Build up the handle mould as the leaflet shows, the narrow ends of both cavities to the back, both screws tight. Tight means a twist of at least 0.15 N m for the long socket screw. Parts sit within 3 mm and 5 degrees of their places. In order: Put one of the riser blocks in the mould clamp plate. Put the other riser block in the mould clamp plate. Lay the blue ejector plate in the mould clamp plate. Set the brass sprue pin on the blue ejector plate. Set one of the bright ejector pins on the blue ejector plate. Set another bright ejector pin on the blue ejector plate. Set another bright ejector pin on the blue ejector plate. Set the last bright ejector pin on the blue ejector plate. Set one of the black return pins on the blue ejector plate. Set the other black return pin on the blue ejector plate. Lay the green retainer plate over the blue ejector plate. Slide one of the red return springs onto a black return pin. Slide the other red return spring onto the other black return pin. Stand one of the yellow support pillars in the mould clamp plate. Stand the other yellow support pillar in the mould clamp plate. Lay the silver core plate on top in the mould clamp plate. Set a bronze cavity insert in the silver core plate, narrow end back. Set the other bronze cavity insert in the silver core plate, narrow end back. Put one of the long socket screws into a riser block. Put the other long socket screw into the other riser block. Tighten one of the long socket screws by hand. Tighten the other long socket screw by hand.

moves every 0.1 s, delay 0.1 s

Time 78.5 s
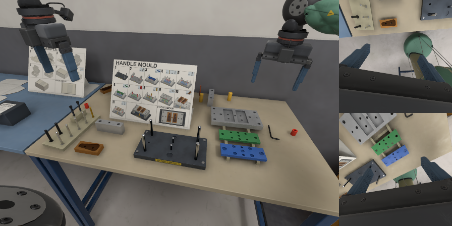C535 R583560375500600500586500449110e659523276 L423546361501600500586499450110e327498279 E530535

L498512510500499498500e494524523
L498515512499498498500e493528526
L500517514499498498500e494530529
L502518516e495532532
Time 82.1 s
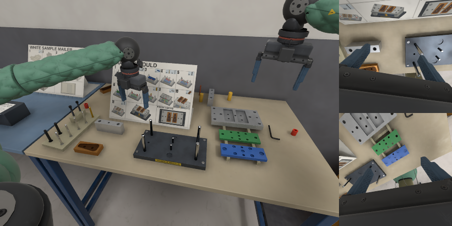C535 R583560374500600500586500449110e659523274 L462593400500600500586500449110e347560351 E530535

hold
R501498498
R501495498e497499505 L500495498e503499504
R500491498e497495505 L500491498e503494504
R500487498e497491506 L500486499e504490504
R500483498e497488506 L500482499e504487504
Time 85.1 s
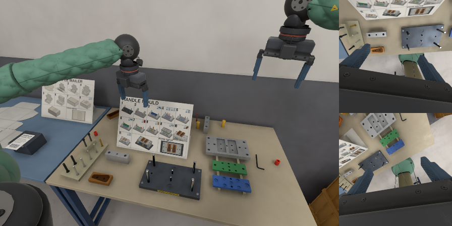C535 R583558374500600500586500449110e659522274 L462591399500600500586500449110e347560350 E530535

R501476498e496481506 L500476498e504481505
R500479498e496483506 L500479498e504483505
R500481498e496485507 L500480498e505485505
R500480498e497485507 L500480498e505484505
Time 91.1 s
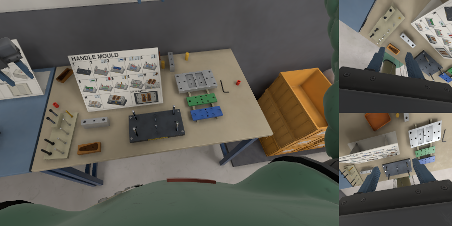C560 R482582416501600499599499514075e601532371 L374609345500600499582501557047e304559240 E491560

R518546525 L521533501500480500500
R518547525 L520533501500480500500
R518548525500501500500 L521535501500480500500e505517520
R517547525 L521534501501480500500
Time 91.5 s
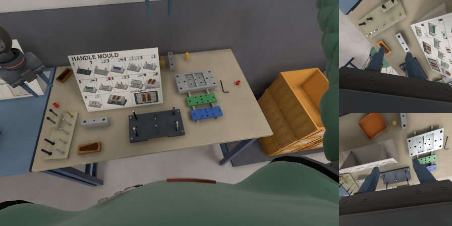C560 R489604428500600500599500513075e603543372 L383625345500600499559501581047e306566246 E491560

R517545524501501500500e491522503 L521533500501481500500
R517547524 L521534499500480500500
R517545525 L520533500500480500500e510523521
R517545524 L520532501500480501500e510521520
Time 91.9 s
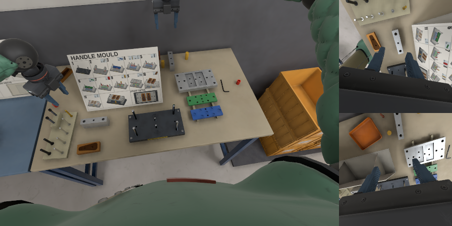C560 R496623439500600499599500512075e603551372 L392639346500600499533501595047e308572252 E491560

R518548525 L521536501500480501500e510523520
R517548524501501501500 L521538500501481500500
R517547524 L519542501501482500500
R515548522501501500500 L516548500500484500500
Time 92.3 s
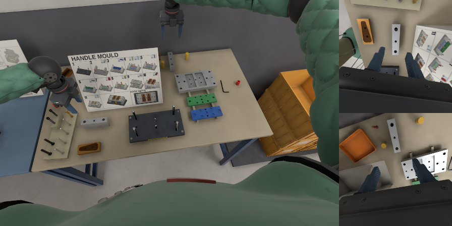C560 R503645450500600500599500511075e600562372 L400656346500600499504501600047e312582258 E491560

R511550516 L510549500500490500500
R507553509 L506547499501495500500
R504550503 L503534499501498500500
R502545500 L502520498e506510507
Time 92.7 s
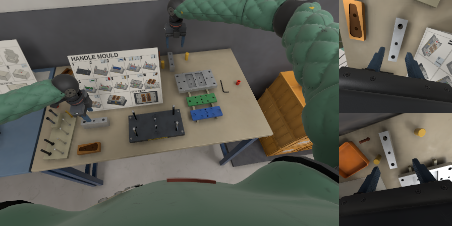C560 R507667457500600500599500511075e594573371 L404677347500600499488501599047e316593260 E491560

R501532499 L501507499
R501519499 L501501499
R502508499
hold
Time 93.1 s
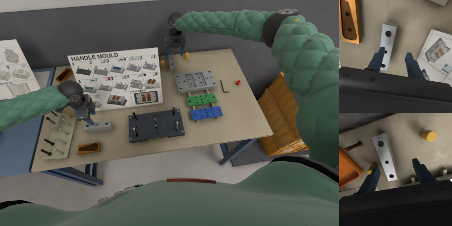C560 R508682458500600500599500511075e590581371 L404682347500600499487501599047e317595261 E491560

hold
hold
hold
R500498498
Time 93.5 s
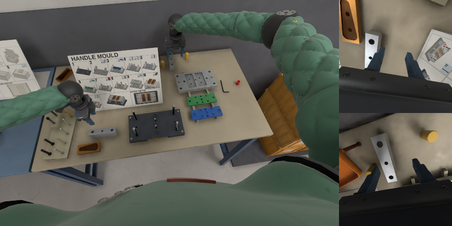C560 R508683458500600500599500511075e590581371 L404682347500600499487501599047e317595261 E491560

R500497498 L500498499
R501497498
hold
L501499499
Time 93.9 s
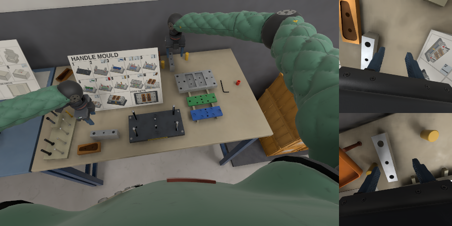C560 R507682458500600500599500511075e590581371 L404682347500600499487501599047e317595261 E491560

hold
L504497496
L510495490500501500500
L518492480500502501500
L527488469501503501500
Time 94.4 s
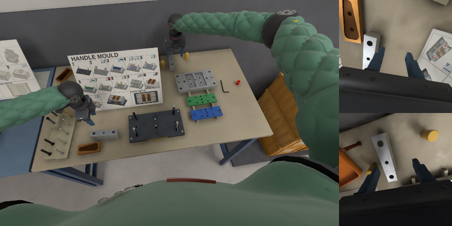C560 R507682457500600500599500511075e590581371 L406682345500600499488501599047e317595260 E491560

L530490467501503500500
L527498471500502500500e504508504
L518506480
L509510490500501500500
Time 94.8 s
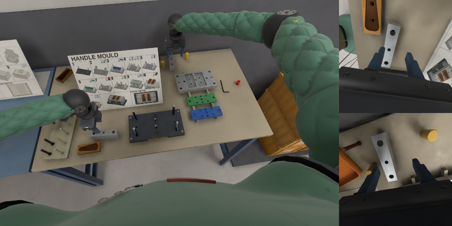C560 R507682458500600500599500511075e590581371 L416679333500600500492500600047e317597260 E491560

L504509496
L502505498
hold
hold
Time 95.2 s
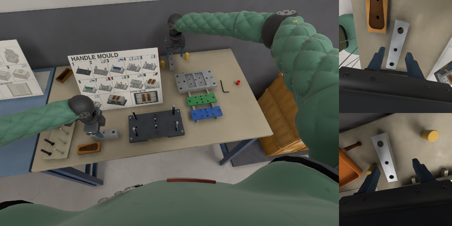C560 R507682458500600500599500511075e590581371 L418683330500600500492500600047e318599259 E491560

L501498499
L501502499
L501509500
L501517500
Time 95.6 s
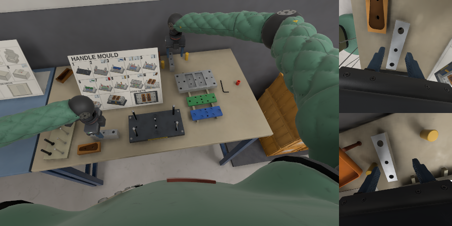C560 R507682458500600500599500511075e590581371 L418684330500600500492500600047e318599259 E491560

L500522500
L500520499
L501514499
L502507499
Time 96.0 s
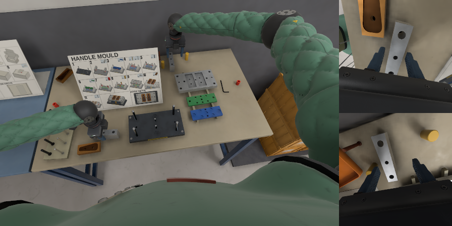C560 R507682458500600500599500511075e590581371 L418692330500600500492500600047e320603259 E491560

hold
hold
L501498499500500500460
L501498499500500500460
L501498500500500500460
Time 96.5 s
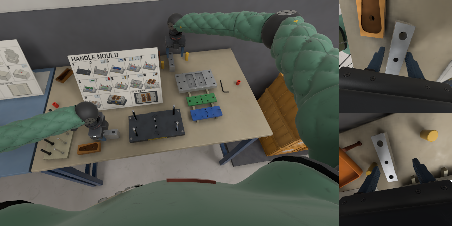C560 R507682458500600500599500511075e590581371 L418694330500600500492500600047e320604259 E491560

L501499500500500500460
L501499499500500501490
L501499499501500501490
L501499499501500500490
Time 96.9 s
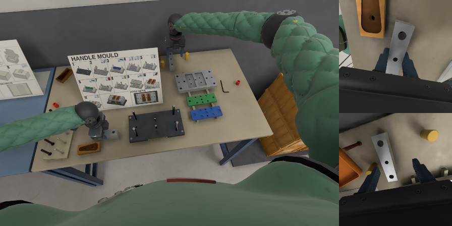C560 R507682458500600500599500511075e590581371 L418694331500600500492500600029e320604259 E491560

hold
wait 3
L501489499e500496506
L501476499e498491507
L501458500e496485507
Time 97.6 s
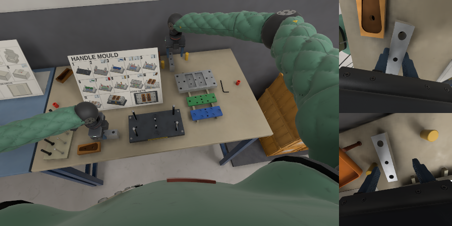C560 R507682458500600500599500511075e590581371 L418693330500600500492500600029e320603259 E491560

L503447500500502500500e495483507
L508447502500508500500e498485512
L513456502500514501500e502491518
L517469504500517501500e506497522
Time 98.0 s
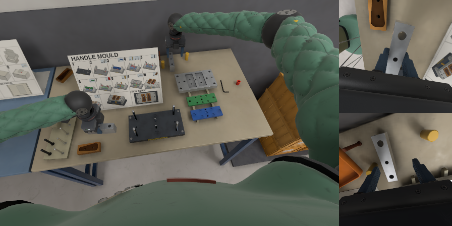C560 R507682457500600500599500511075e590581371 L420674331500600501497499600029e317596261 E491560

L519478505500519500500e508500523
L519485505500520500500
L518489504499520500500
L518492504500520500500
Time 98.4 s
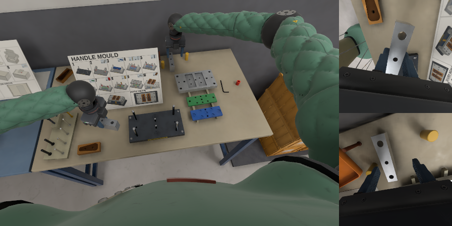C560 R507683458500600500599500511075e590581371 L426665333500600501524499597029e319595268 E491560

L518494504500519500500
L519495503500519500500
L518496504500519500500
L518497504500520500500e511501523
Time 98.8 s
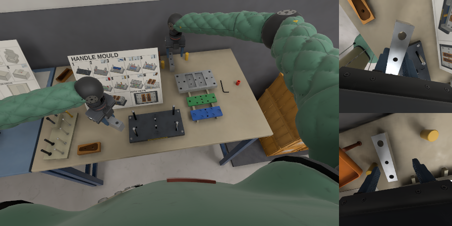C560 R507682457500600500599500511075e590581371 L434663335500600500551500586029e323597276 E491560

L518497504500520500500
L519497505500520500500
L519498504500519500500
L519497504500519500500
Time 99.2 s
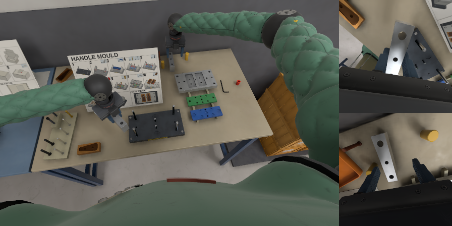C560 R507682457500600500599500511075e590581370 L441663337500600500574500568029e327598284 E491560

L518496504500520500500
L518497503500520500500
L518498503501519500500e513499521
L518497504501519500500e513497522
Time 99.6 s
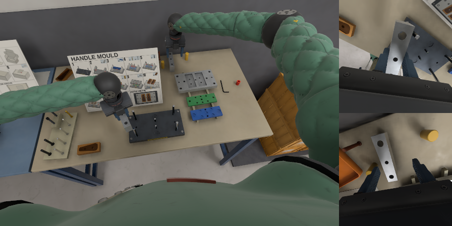C560 R507682457500600500599500511075e590581370 L448663339500600500590500544029e332599291 E491560

R501498499 L518498504500519500500
L514501503500515500500
L508504501500509500500
L504502500
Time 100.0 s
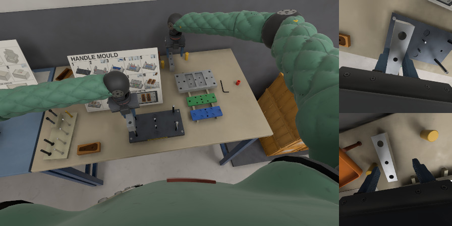C560 R507682457500600500599500511075e590581370 L455664341500600501598500519029e336598298 E491560

hold
hold
hold
R499506500 L501502498500501500500
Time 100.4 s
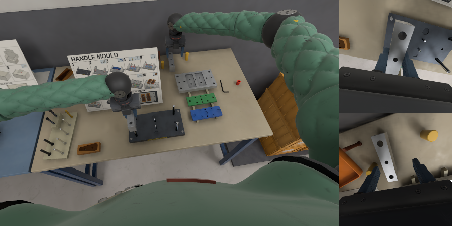C560 R507682457500600500599500511075e590581370 L455665341500600500599499516029e337599299 E491560

R497514502 L501506498
R496521501 L501509499500501501500
R498523500 L501511500
R500520498 L501517499
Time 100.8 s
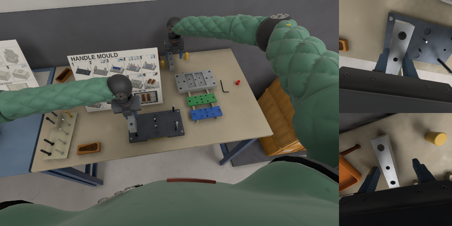C560 R506689458500600500599500511075e586584370 L456668341500600500599500515029e338600299 E491560

R501511499 L501523498
R500504499 L501526498e505510499
L501525499e505509500
L501524499e506510499
